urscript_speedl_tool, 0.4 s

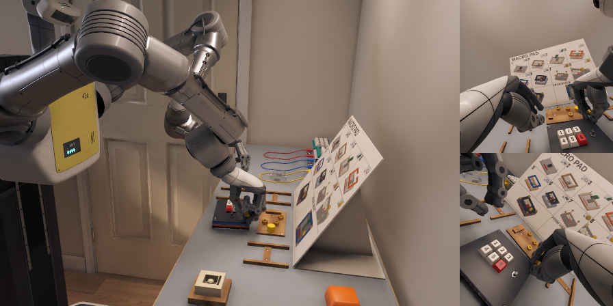R 52 438 853, -1 100 0, 99 1 15, 0, tips 17 44 134, 25 58 134, 6 56 134, -11 45 64. L 32 370 988, 40 84 -38, -92 38 -11, 7, tips 17 -39 134, 26 -62 135, 6 -62 135, -11 -44 72. Base. Camera 481, 1 30 95, 100 -2 0

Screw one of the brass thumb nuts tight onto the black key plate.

speedl(in_tool([0.000, 0.000, 0.000, 0.00, 0.00, 0.00]), a=5) # right
rq_move(255) # right
set_thumb([0.000, 0.000, 0.000]) # right
set_index([0.000, 0.000, 0.000]) # right
set_middle([0.000, 0.000, 0.000]) # right
set_ring([0.000, 0.000, 0.000]) # right
speedl(in_tool([-0.006, 0.031, 0.068, 0.03, 0.10, 0.30]), a=5) # left
rq_move(239) # left
set_thumb([0.000, 0.000, 0.000]) # left
set_index([0.000, 0.000, 0.000]) # left
set_middle([0.000, 0.000, 0.000]) # left
set_ring([0.000, 0.000, 0.000]) # left
set_base([0.000, 0.000, 0.000])
